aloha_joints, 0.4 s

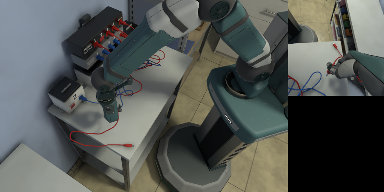R joints 7 38 101 40 -89, 541 -93 128, -7 -60 -80, 13 79 -60, 0, tips 45 54 113, 20 45 119, 6 40 64. Torso joints 714. Base. Camera 575 335 841, -20 -53 -82, -96 29 5
[0.123, 0.656, 1.760, 0.706, -1.552, 0.00, 0.045, 0.054, 0.113, 0.020, 0.045, 0.119, 0.006, 0.040, 0.064, 0.714, 0.000, 0.000, 0.000]

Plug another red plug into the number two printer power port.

[0.144, 0.773, 1.630, 0.718, -2.146, 0.00, 0.028, 0.054, 0.117, 0.021, 0.044, 0.119, 0.006, 0.040, 0.064, 0.714, 0.000, 0.000, 0.000]
